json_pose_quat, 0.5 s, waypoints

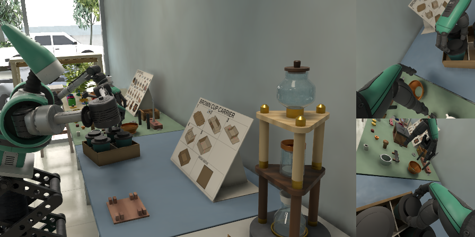R 444 51 116, -1 0 -100, 61 79 -1, 55, tips 15 10 125, 24 80 125, 6 80 126, -10 42 56, -22 42 51. L 484 257 164, -1 0 -100, -81 58 1, 96, tips 15 9 124, 24 -102 126, 7 -103 125, -10 -40 66, -22 -39 59. Base. Camera 189 -1542 557, 33 91 -25, 94 -35 -4
{"right": {"position": [0.444, 0.051, 0.116], "rotation": [0.006, -0.324, -0.946, 0.002], "gripper": 0.055, "thumb": [0.015, 0.010, 0.125], "index": [0.024, 0.080, 0.125], "middle": [0.006, 0.080, 0.126], "ring": [-0.010, 0.042, 0.056], "little": [-0.022, 0.042, 0.051]}, "left": {"position": [0.484, 0.257, 0.164], "rotation": [0.005, 0.458, -0.889, -0.003], "gripper": 0.096, "thumb": [0.015, 0.009, 0.124], "index": [0.024, -0.102, 0.126], "middle": [0.007, -0.103, 0.125], "ring": [-0.010, -0.040, 0.066], "little": [-0.022, -0.039, 0.059]}, "base": [0.000, 0.000, 0.000]}

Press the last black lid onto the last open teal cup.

{"right": {"position": [0.450, -0.015, 0.159], "gripper": 0.070, "thumb": [0.015, 0.005, 0.125], "index": [0.024, 0.089, 0.125], "middle": [0.006, 0.090, 0.126], "ring": [-0.010, 0.040, 0.062], "little": [-0.022, 0.040, 0.057]}, "left": {"position": [0.484, 0.257, 0.163], "thumb": [0.015, 0.010, 0.124], "index": [0.024, -0.103, 0.126], "ring": [-0.010, -0.040, 0.065], "little": [-0.021, -0.040, 0.058]}, "base": [0.000, -0.001, 0.000]}
